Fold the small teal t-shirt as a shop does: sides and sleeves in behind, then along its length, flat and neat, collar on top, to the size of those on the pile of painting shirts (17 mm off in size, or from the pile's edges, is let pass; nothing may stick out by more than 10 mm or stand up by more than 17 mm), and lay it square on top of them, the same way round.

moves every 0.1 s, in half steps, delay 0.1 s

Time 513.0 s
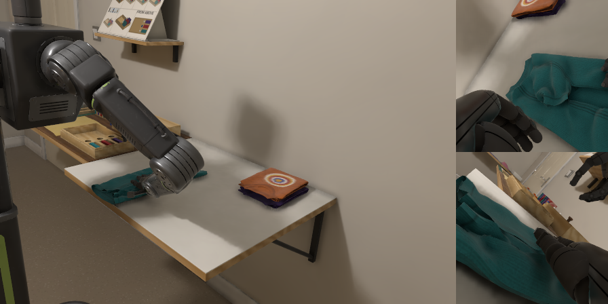C521 R443658534486593534465463586025t547587562i522621582m504628586r485622581l466603571e480584441 L421620576483598494406482469022t513478605i517443606m503444605r489443602l477441592e343554609

R498528499
R500520500
R498508499
R498492499
R498476499
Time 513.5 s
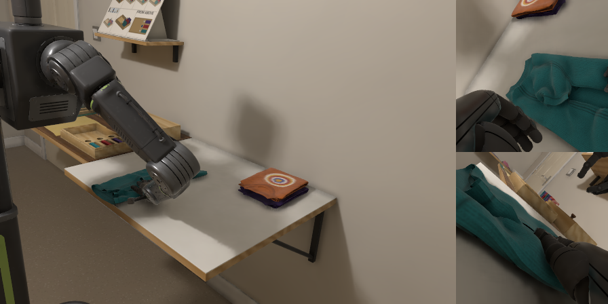C521 R443662534486593534465463586025t547587562i522621582m504628586r485622581l466603571e478587442 L421620576483598494406482469022t513478605i517443606m503444605r489443602l477441592e343554609

R498462499
R499454497
R501454498
R499456502
R502466522500504500500
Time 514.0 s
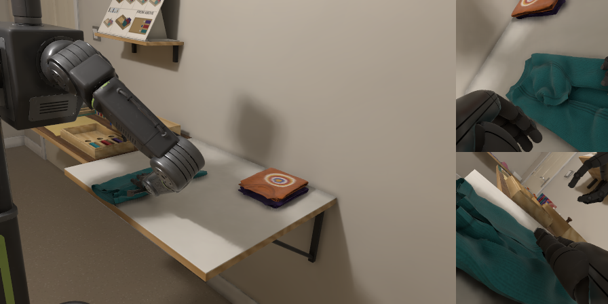C521 R443655534486593534465463586025t547587562i522621582m504628586r485622581l466603571e481584441 L421620576483598494406482469022t513478605i517443606m503444605r489443602l477441592e343554609

R508476548500508500500
R513484578500514500500
R517488596500516500500
R519492608498518499500
R520498610498518499500
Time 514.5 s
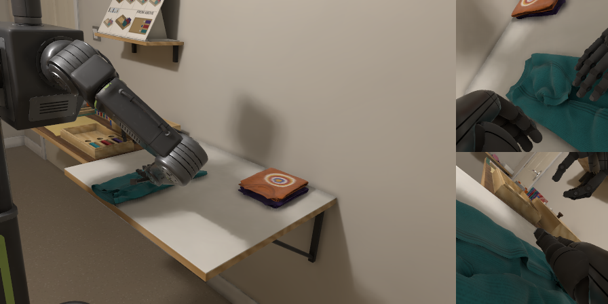C521 R445651545489593535471463588025t547587562i522621582m504628586r485622581l466603571e482584447 L421620576483598494406482469022t513478605i517443606m503444605r489443602l477441592e343554609

R519502603498518499500e491522586
R516506589500516500500
R509510561
R504516534
R502522511
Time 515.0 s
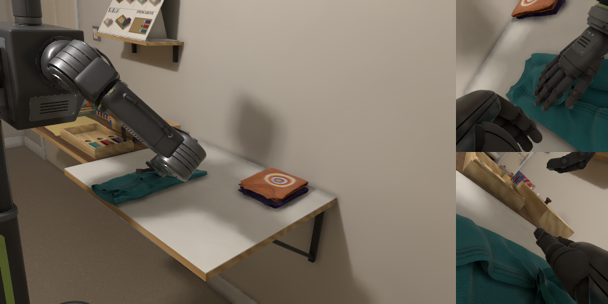C521 R449652563492593535480464591025t547587562i522621582m504628586r485622581l466603571e481588462 L421620576483598494406482469022t513478605i517443606m503444605r489443602l477441592e343554609

R499528502
R501532498
R499534497
R499532497
R498526499
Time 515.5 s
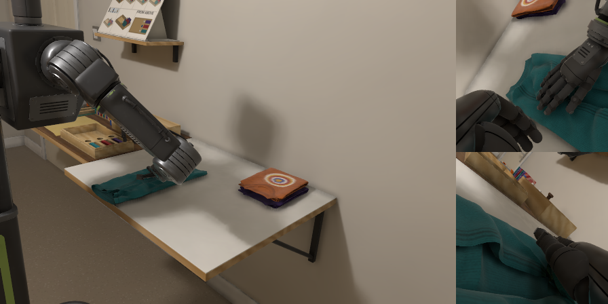C521 R449658564492593535480464591025t547587562i522621582m504628586r485622581l466603571e478592464 L421620576483598494406483469022t513478605i517443606m503444605r489443602l477441592e343554609

R499518497
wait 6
R500498500
hold
hold
hold
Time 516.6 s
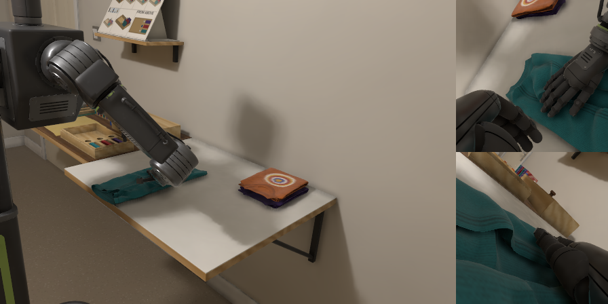C521 R449661564492593535480464591025t547587562i522621582m504628586r485622581l466603571e476594465 L421620576483598494406483469022t513478605i517443606m503444605r489443602l477441592e343554609

hold
R499500497
R499504497
R499506497
R501506498
R501504498
hold
R498492499
